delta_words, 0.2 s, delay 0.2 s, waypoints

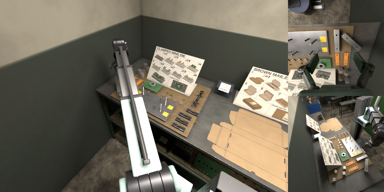R -153 569 804, 0 100 0, -82 0 57, 96. Base. Camera 792, 0 70 72, 100 0 0

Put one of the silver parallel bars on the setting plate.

R down 20 tipaway 0 close 40
